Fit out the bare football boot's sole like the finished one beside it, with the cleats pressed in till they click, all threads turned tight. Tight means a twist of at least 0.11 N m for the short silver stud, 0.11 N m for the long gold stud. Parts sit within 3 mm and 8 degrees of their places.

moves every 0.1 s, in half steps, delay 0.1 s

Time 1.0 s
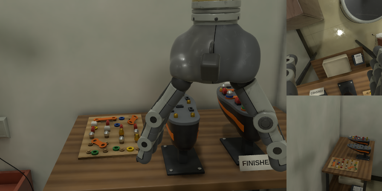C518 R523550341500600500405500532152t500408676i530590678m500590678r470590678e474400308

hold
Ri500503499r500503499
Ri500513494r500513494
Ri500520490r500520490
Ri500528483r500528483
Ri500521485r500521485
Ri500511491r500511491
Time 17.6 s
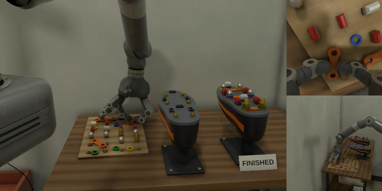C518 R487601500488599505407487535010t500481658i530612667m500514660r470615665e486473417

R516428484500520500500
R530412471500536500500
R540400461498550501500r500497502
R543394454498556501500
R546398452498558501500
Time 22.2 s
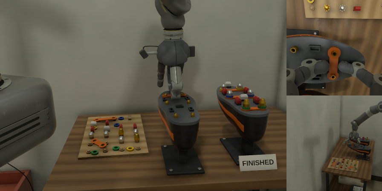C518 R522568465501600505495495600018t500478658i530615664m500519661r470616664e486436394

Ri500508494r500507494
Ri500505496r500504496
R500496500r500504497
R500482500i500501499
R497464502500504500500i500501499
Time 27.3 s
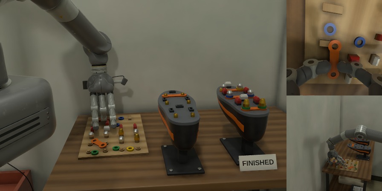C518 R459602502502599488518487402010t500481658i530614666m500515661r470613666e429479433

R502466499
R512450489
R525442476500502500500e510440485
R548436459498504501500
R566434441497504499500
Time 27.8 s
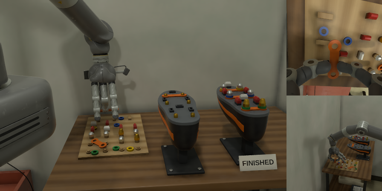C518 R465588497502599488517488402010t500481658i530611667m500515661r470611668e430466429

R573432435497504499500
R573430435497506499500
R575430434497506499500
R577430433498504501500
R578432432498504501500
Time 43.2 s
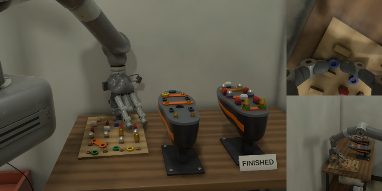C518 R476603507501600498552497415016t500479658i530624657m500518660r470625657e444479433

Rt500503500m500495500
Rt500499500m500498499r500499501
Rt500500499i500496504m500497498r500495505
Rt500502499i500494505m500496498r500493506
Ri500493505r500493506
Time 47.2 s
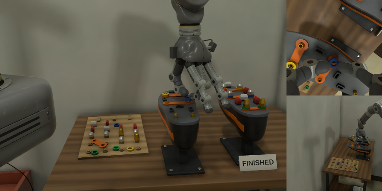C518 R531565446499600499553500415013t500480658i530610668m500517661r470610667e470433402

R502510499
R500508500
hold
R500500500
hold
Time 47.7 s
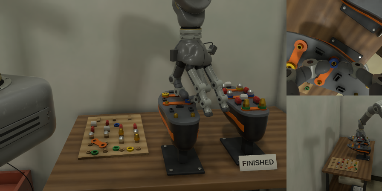C518 R532567446499600500553501415013t500480658i530610668m500517661r470610667e470434402

hold
Rt500501499m500498499
Rt500499500m500499500
Rt500498500m500502500
Rt500497500m500503500
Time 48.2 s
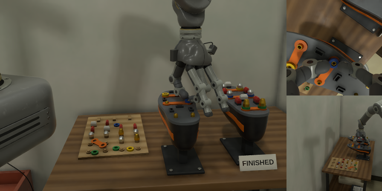C518 R532567446499600500553501415015t500479658i530610668m500517661r470610667e470434402

Rt500497500i500504497m500505500r500504497
Ri500509494r500509494
Ri500511492r500509494
Ri500509493r500508494
R500490500r500506495
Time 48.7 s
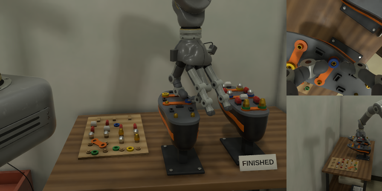C518 R532567446499600500553501415021t500477658i530621660m500521661r470620661e470434402

R500472500i500504497r500505496
R491460508500504500500
R471458521497510499500
R445464541497516499500
R420472562497522499500e446490510
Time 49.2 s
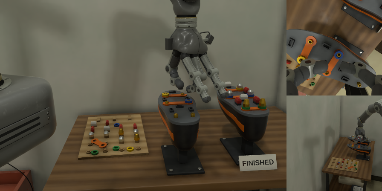C518 R525557451499600499547500411022t500476658i530625657m500522661r470625657e463430402

R406488570497526499500
R404506574496530498500
R407530572496530498500
R412554567497530499500
R419572560497528499500
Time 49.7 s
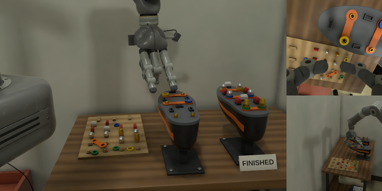C518 R500562470500600496520496402022t500476658i530625657m500522661r470625657e448436411

R424578560499528498500
R424578560500528500500
R423578558498528501500
R428574555498526501500
R436568549499524498500
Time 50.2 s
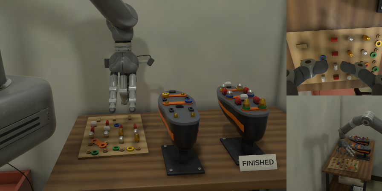C518 R477585488499600493491493401022t500476658i530625657m500522661r470625657e436455425

R455556535500518500500
R478544517
R496528505
R500512500502500499500
R500500500
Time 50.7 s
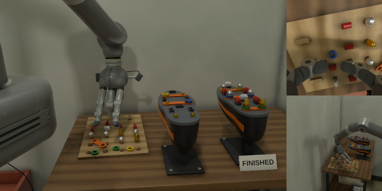C518 R472594491499600493485493401022t500476658i530625657m500522661r470625657e433465429

hold
hold
hold
R502512499
R502528499
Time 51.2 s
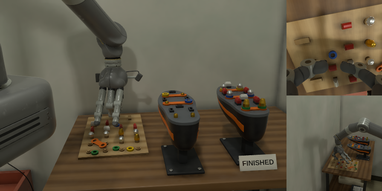C518 R472595491499600493485493401022t500476658i530625657m500522661r470625657e433465429

R503536501501500502500
R503536501
R503530498
R499522498
hold
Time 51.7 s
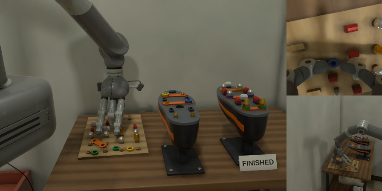C518 R473603491499600493485493401022t500476658i530625657m500522661r470625657e435471431

R500502500
Rt500505500m500495500
Rm500494500
Rt500505500
Rt500499499m500499499
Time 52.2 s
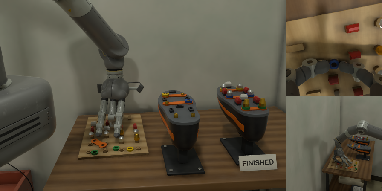C518 R473603491499600494485493401014t500480658i530625657m500518661r470625657e435471431

Rt500500499i500498501m500496498r500498501
Ri500496504m500497498r500496504
Rt500501499i500493505m500497498r500493506
Ri500492506m500497499r500492506
Rt500502499i500493506
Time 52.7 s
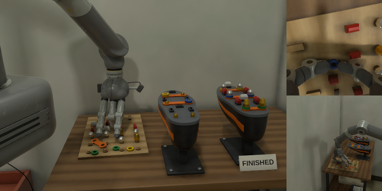C518 R473603491499600493485493401014t500479658i530617663m500516660r470618663e435471431

Ri500494504r500495503
Ri500495504r500496503
R500496500i500499501
R500480500i500498501
R501460497i500500499
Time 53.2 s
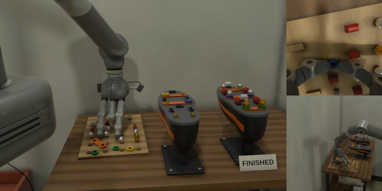C518 R473602491499600493485493401014t500479658i530613667m500516660r470611667e435470430

R513442486500502500500
R529430470500504500500i500499500r500499500
R546418452500506500500
R559412438498508501500
R563408434498508501500e526420457
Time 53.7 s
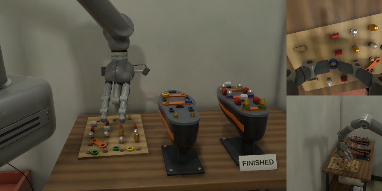C518 R482582482498600494481494402014t500479658i530610667m500516660r470610668e436452423

R566408430497508499500e526422453
R566412427497508499500
R570420425498508501500
R579444417498508501500
R587470411498508501500
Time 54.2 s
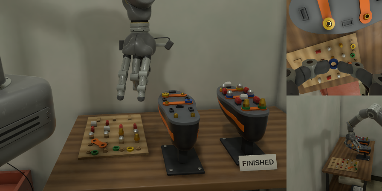C518 R501560461498600494474494404014t500479658i530610668m500516660r470610667e444433410

R583492415498508501500
R569506428497506499500
R541524455497504499500
R516532484
R501524497
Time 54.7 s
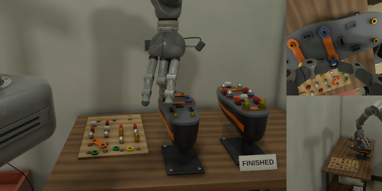C518 R516563445497600494469493405014t500479658i530610668m500516660r470610667e453433408

hold
R500500500
hold
hold
hold
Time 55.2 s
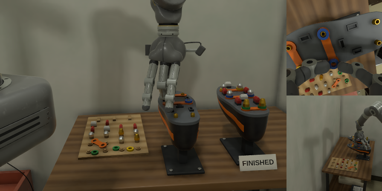C518 R516564446497600493469493405014t500479658i530610668m500516660r470610667e453433408

R499502498502500499500
R500504500
R498506501502500499500
R498508501
R500510500
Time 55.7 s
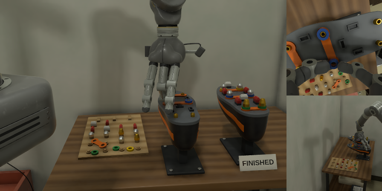C518 R516566446498600494469494405014t500479658i530610668m500516660r470610667e453433409

R500508500
R500506500
hold
hold
hold
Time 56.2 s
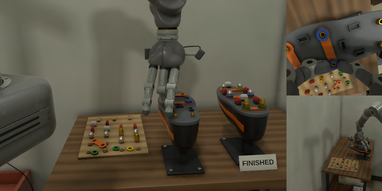C518 R516567446498600494469494405014t500479658i530610668m500516660r470610667e453434409

hold
Rt500501500m500499500
Rt500499500m500501500
Rt500497500m500502500
Rt500496500m500504500
Rt500498500i500506496m500505500r500506496
Rt500499500i500509494r500509494
Ri500510493m500502500r500510493
R500496500i500508494r500508494
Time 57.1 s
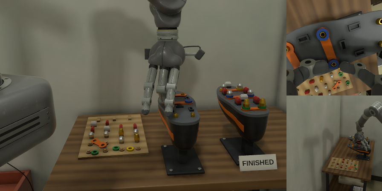C518 R516567446498600494469494405022t500476658i530618662m500522660r470618662e453434409

R500480500i500506495r500506495
R497464499500496500500
R492460498501480497500
R484466500501460497500i500501499r500501499
R472478500499436498500
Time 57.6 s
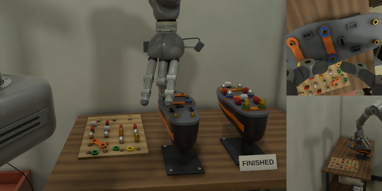C518 R514560445500600495479495402022t500476658i530624657m500522660r470624657e450428404

R467488498498416497500
R461494497500408496500
R460494498500406496500
R461492497501406497500
R462492499501406497500
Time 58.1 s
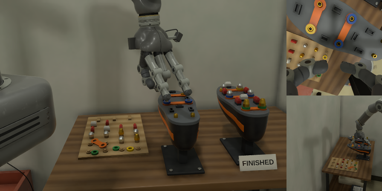C518 R504556445508600498565494424022t500476658i530624657m500522660r470624657e449420394

R464492498503406498500
R461492497503408498500
R463492496503408498500
R464494498503406501500
R466496497503406501500
